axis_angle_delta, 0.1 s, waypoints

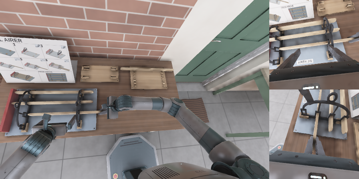R 451 277 904, 4 53 -85, 100 -6 1, 11. L 427 490 961, 50 -3 -87, -7 -100 0, 128. Base. Camera 279 232 1755, 34 -22 -92, -14 -97 18

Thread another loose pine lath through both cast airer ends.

right position: 0.1 1.0 0.0; rotation: -0.84 0.52 0.16 0.3; gripper: 0.0
left position: 0.0 0.0 0.0
base: 0.0 0.0 0.0
